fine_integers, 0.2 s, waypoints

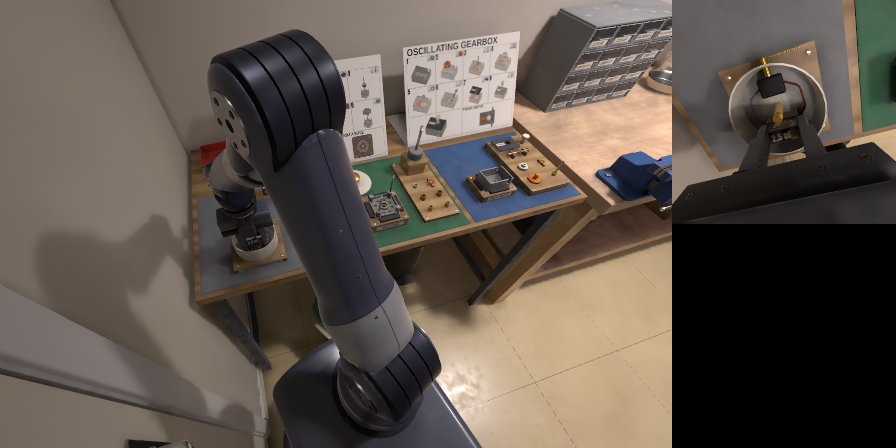R 467 86 55, 0 -1 -100, -21 -98 1, 37. Base. Camera 6 117 677, 53 -30 -80, -49 -87 0
46705,8604,5497,31127,-3310,-45,3690,0,0,0

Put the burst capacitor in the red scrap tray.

46705,8604,6497,31197,-3332,18,2861,58,38,0
